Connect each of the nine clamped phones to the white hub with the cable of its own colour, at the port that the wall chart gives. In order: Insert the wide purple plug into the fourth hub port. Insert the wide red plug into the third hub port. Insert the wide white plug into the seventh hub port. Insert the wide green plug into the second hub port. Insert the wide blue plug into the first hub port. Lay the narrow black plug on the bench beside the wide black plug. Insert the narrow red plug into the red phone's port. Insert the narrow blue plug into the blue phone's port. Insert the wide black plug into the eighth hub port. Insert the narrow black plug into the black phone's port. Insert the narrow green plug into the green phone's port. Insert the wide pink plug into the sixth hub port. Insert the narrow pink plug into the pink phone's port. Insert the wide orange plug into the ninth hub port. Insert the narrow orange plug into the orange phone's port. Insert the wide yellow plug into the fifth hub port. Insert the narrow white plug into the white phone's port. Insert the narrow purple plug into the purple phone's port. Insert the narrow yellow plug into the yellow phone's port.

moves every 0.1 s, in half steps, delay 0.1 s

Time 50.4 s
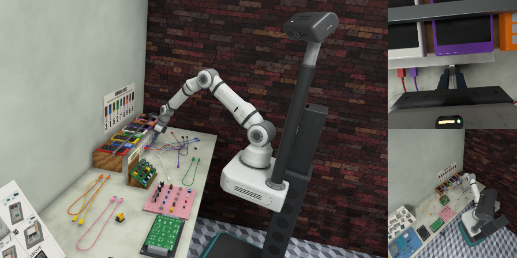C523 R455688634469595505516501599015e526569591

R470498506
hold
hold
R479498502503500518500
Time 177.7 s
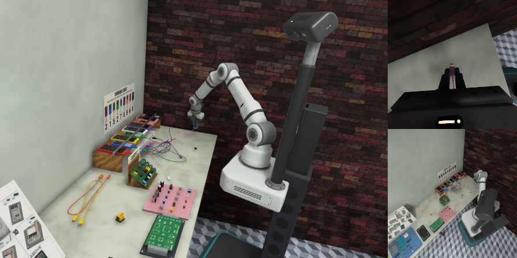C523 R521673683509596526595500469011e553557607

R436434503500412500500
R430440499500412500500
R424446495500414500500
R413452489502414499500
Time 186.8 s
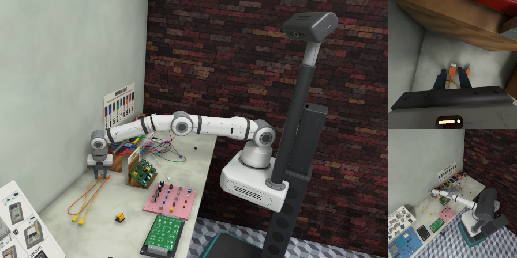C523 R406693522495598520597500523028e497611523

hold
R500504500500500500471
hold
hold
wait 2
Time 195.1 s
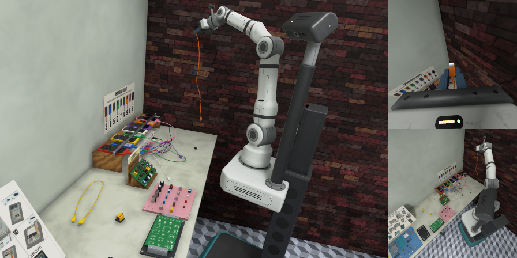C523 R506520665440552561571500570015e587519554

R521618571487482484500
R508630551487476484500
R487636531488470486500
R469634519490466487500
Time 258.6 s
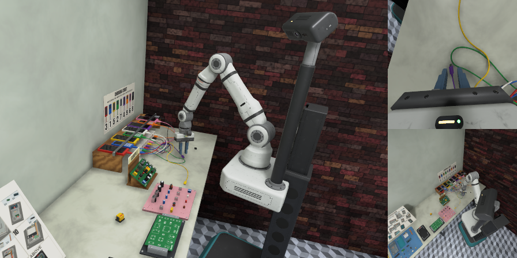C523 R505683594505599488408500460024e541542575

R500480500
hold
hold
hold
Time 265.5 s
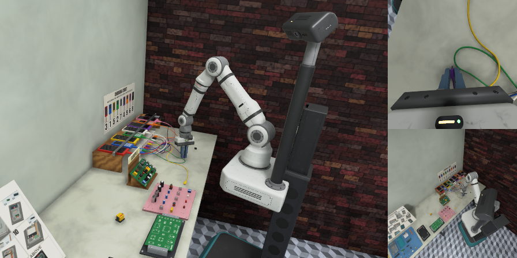C523 R507693595506599488411500454007e535550580

hold
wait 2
R500500500500500500517
hold
hold
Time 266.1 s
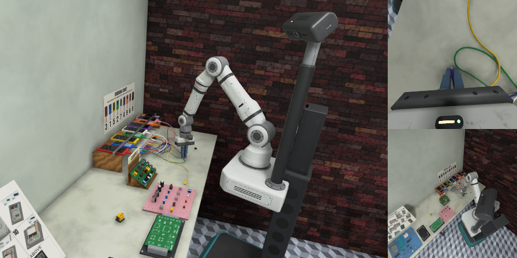C523 R507693595506599488411500454011e535550580

hold
hold
hold
hold
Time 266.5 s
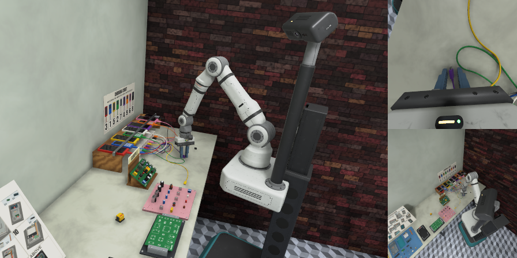C523 R507693595506599488411500454024e535550580

hold
R500496500
R500484500
R500466500
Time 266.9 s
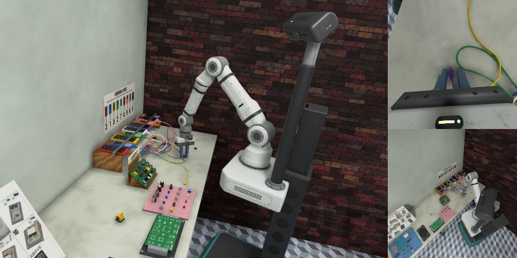C523 R507692595506599488411500454024e535549580

R500450500
R499442498
R499450498
R500462500
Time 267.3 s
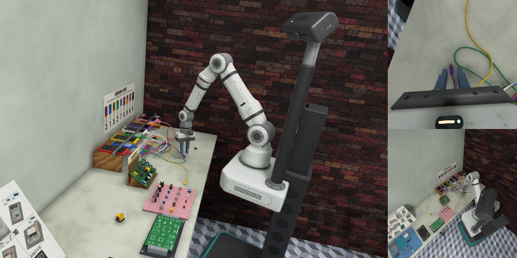C523 R507682595506599489411500454024e541542576

R500480500500500500500
R500492500
hold
hold
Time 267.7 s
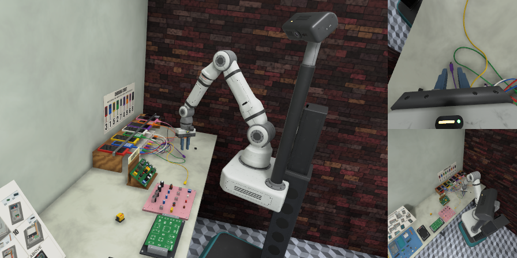C523 R507679595506599489411500454024e543541575

R493516520511498506500
R487532536522496512500
R486544538525496513500
R487544531522496510500
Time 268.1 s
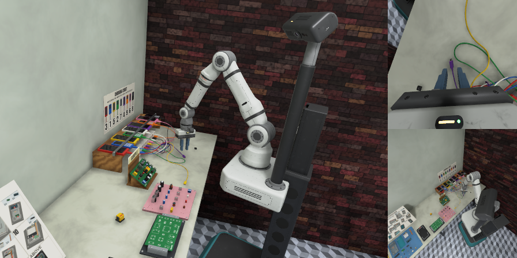C523 R505683600501600498412500453024e540543576

R491538519
R497530508
R500522500501500502500
R503516497
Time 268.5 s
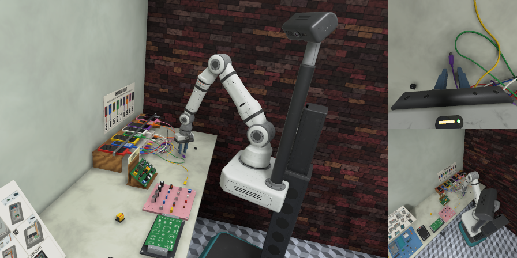C523 R504690603498600505413501452024e537547578

R505508491
R507504486
R511502480
R513500479
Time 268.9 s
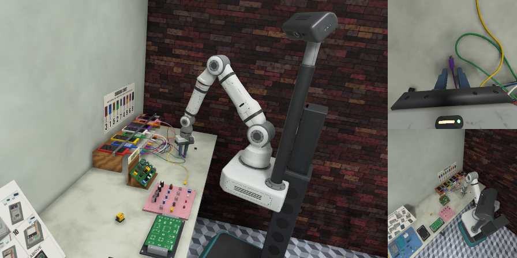C523 R505692601497600505413500451024e536547578

R512500482
R509500485
R504500490
hold
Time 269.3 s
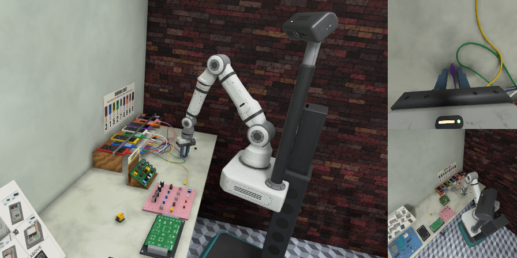C523 R507692597497600505413500451024e536547576

hold
hold
R502500499500500500476
hold
hold
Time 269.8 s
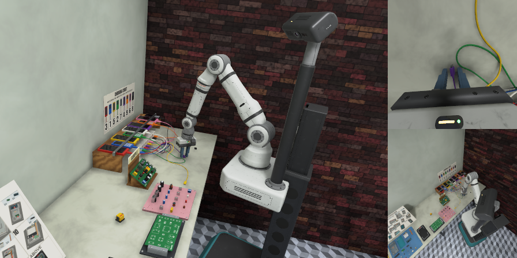C523 R507692597497600505413500451019e536547576

hold
hold
hold
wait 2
R499494503503498507500
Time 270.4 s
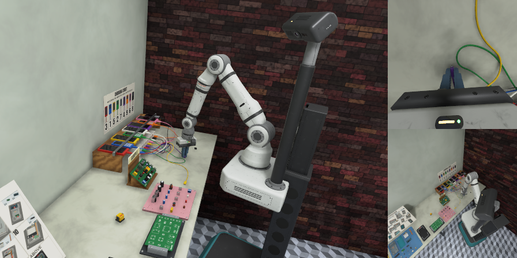C523 R507692597497600505413500451007e536547576

R498490505506496515500
R500488504506496519500
R501488508507496517500
R500488511509496516500
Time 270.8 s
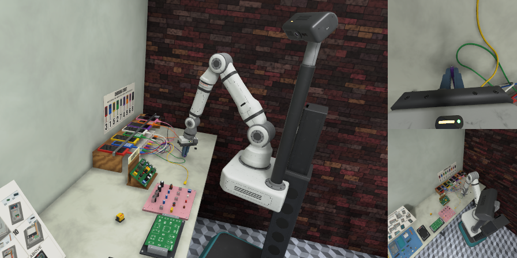C523 R507690598486599509414493449007e539544576

R499486507504496520500
R496486502496496528500
R497484497489496531500
R497480497485498532500
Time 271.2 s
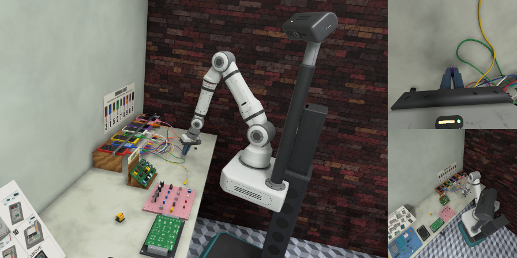C523 R506688599471595509418480447007e543542579

R497476497479500537500
R496472500468500544500
R496468500459500547500
R497466497455500547500
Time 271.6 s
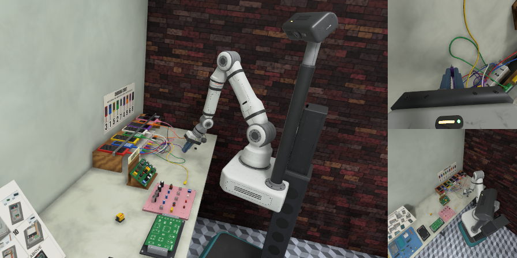C523 R505682599445583492428448455007e551543588

R496466495454502545500
R495466498456502544500
R494462500459504547500
R494460500464506550500
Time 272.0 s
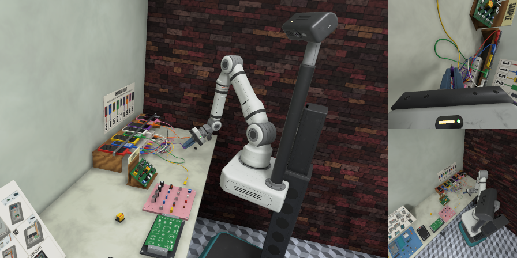C523 R504675598423557472448418477007e557550602

R494458500468506554500
R493456503472506557500
R495458504476506558500
R495460504479504554500
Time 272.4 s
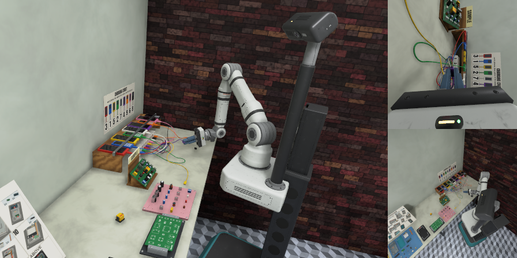C523 R503666598407518467482402497007e559563614

R497466503486504549500
R497472503491504541500
R496484502496504526500
hold
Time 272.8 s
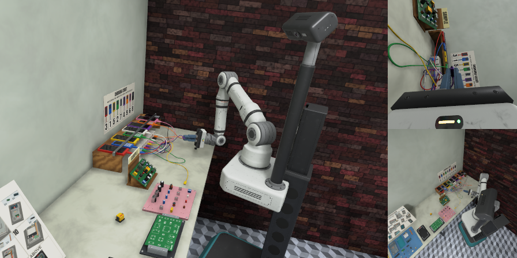C523 R503661599405489469510401505007e556574620

R496514502505500491500
R496530502512500476500
R499546503517500463500
R500556500518500456500
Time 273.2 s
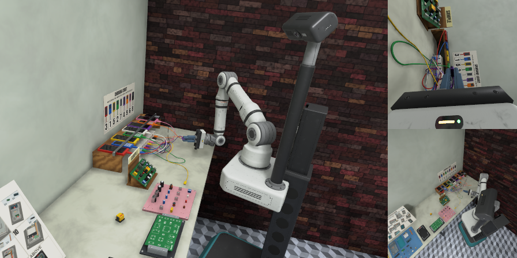C523 R502666599405503469497400498007e557571619

R500560500518500454500
R498558501518500456500
R498556501517500458500
R501556502516500461500
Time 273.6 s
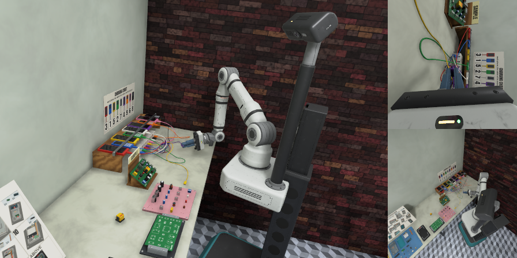C523 R502678599411535471468406487007e555564613

R502552499514500466500
R500546500511500474500
R500538500508502482500
R500530500504500488500
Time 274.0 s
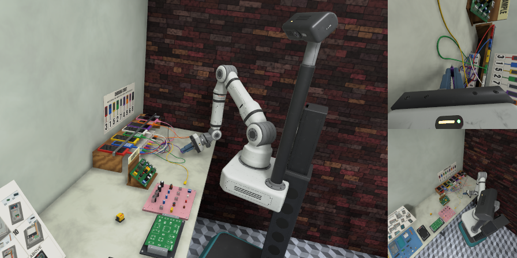C523 R502687599419553475450415480007e551563610

R502518499501500493500
R500506500501500497500
R500500500
hold
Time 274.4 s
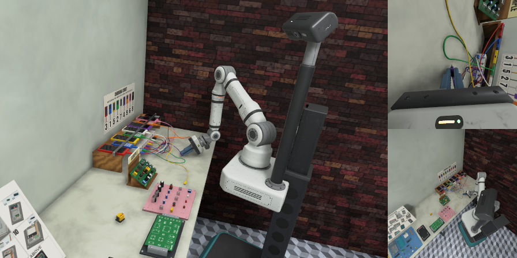C523 R502689599421556475448417479007e550564610

hold
R500500500500500500510
R500500500500500500506
hold
hold
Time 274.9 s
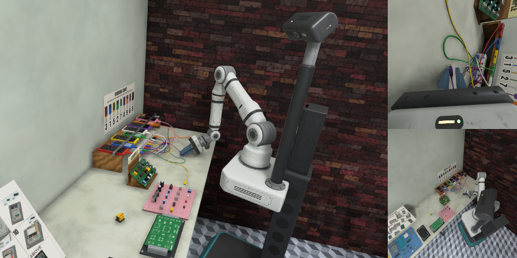C523 R502690599421556475448417479013e550564610

hold
hold
R512492504500498500511
R525486507
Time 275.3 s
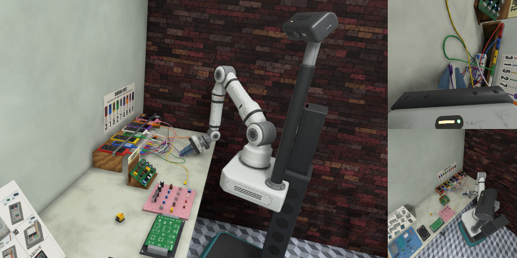C523 R502690599421556475448417479013e551564610

R530482509
R522484506502502499500
R509486505508506494500
R500488506520510485500
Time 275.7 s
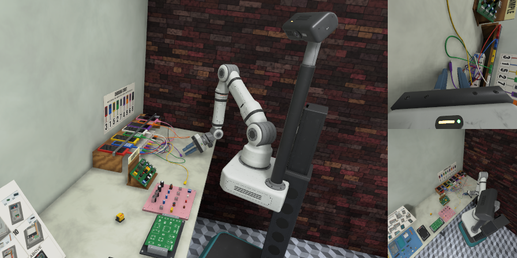C523 R507686601421557476447418479024e555559610

R492490508537514469500
R489492509550518453500
R489492505550518442500
R493492503541514437500
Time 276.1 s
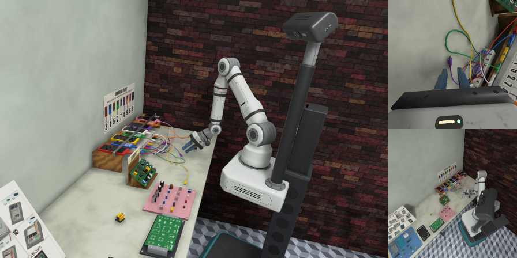C523 R506685603436577501428440466024e549546590

R493488499526506442500
R491488495511500448500
R491488493503498455500
R493488494501498461500
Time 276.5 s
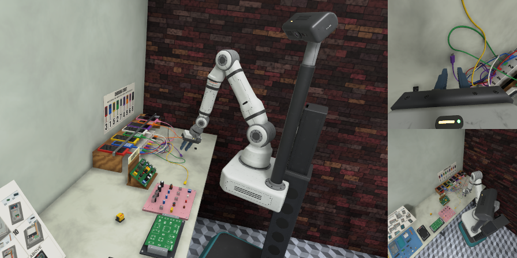C523 R504683603469594516411477462024e545539575

R497490497502498462500
R498490501502498462500
R500492500496498465500
R500492494485500469500
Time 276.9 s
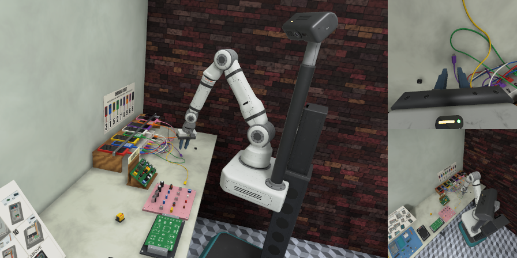C523 R503680602494599516408501460024e542540571

R501494491474504478500
R497496488461508490500
R495496489461508499500
R497498493476504504500
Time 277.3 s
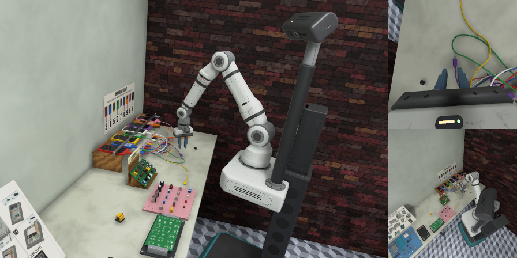C523 R503679600507600495407504462024e541543576

hold
R500500500498500501500
hold
hold
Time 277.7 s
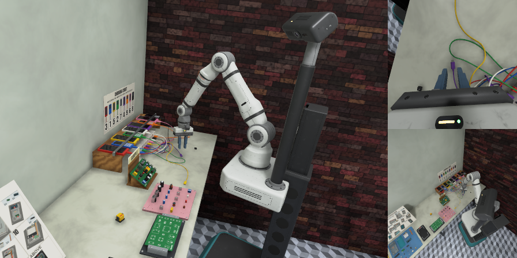C523 R503679599505599488407500463024e541543577

R501516497
R503532497
R501546497
R499548498500502500500
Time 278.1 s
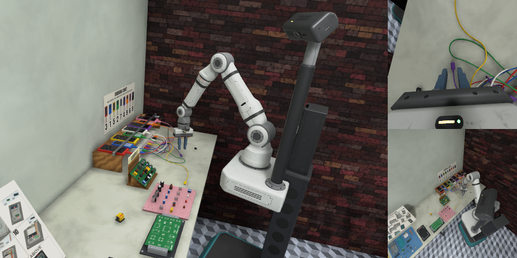C523 R503683599505599488407500463024e538546579

R499542498
R502530499
R500518500
R502512499
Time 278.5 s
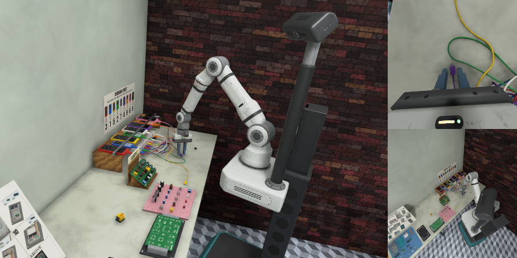C523 R503691599505599488407500464024e535551581

R500510500
R500508500
R500506500
R500504500
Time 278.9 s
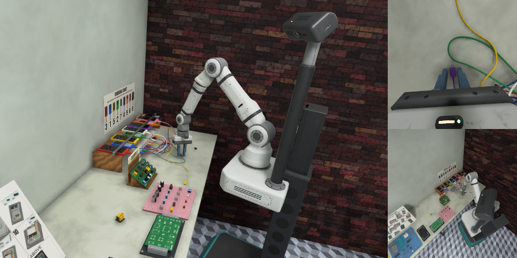C523 R503693599505599488407500464024e534552582

hold
hold
R500504500500500500476
hold
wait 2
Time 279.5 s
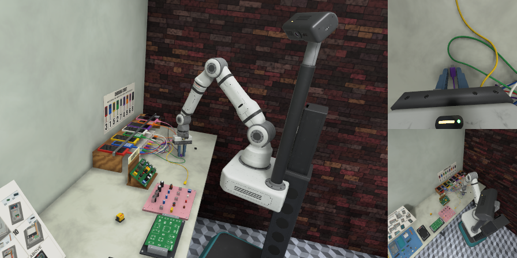C523 R503693599505599488407500464014e534552582

hold
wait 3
R501482502500502500500
R498456505500510500500
R489430520500530500500
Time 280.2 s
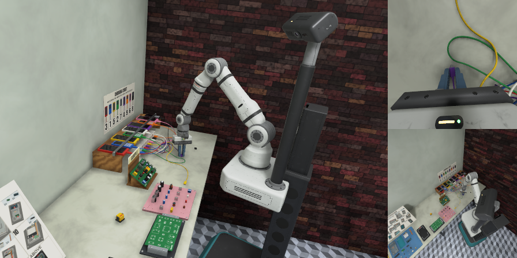C523 R503691599505599488406500465013e536549581

R480418534500554500500
R470420552498576501500
R462428559499586503500
R456438562500590504500
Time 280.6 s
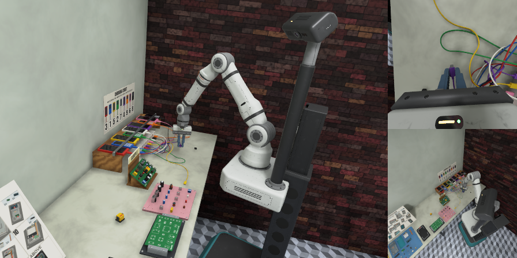C523 R498675607499599487400500505013e543543580

R450446562501592508500
R442452563505592511500
R436458564511590515500
R431466563515584515500
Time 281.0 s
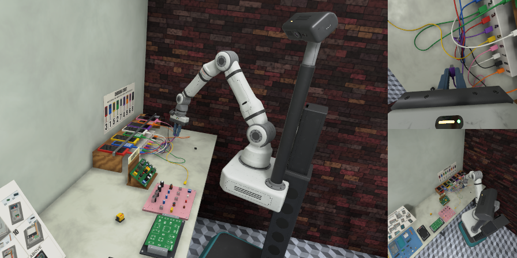C523 R488665620487599493423494563013e546542581

R433472558520578516500
R438480550521570513500
R445488540520560511500
R453496533520554507500
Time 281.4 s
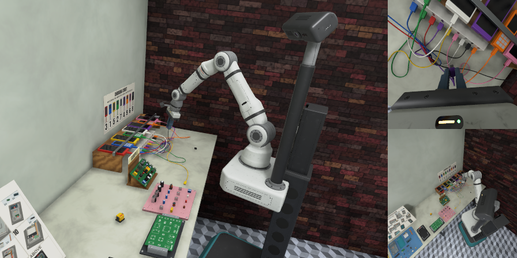C523 R475660631480597516465478591013e542543579

R458502528519550505500
R461510521521546504500
R460518514523544503500
R453532513522538500500
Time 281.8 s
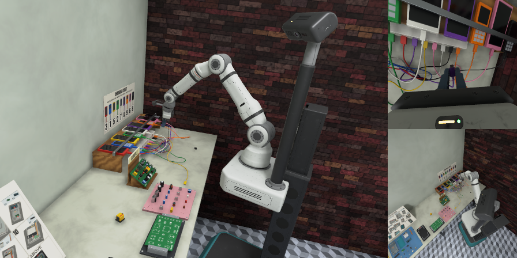C523 R466661636485593535497464593013e534549577

R444542512519532499500
R449542513511520500500
R463532509504510500500
R480514504
